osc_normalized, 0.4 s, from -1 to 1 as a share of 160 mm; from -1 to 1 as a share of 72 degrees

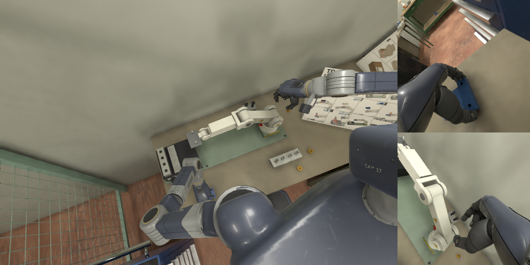R 403 -129 363, 0 0 -100, 91 42 0, 21, tips 15 22 124, 15 72 126, 7 43 74, -10 40 66, -22 39 60. L 229 325 19, 0 0 -100, 100 -5 0, 72, tips 16 -6 125, 23 -94 127, 6 -93 125, -10 -41 58, -21 -41 53. Base. Camera 98 245 1065, 41 -3 -91, -34 -93 -13

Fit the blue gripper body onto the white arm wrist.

[0.000, 0.000, 0.000, 0.000, 0.000, 0.000, 0.56, 0.000, 0.000, 0.000, 0.000, 0.000, 0.000, 0.000, 0.000, 0.000, 0.000, 0.000, 0.000, 0.000, 0.000, 0.000, 0.042, -0.007, 0.331, -0.010, -0.001, 0.122, -0.20, 0.000, 0.000, 0.000, 0.000, 0.000, 0.000, 0.000, 0.000, 0.000, -0.003, -0.005, -0.007, -0.002, -0.006, -0.011, 0.000, 0.000, 0.000]
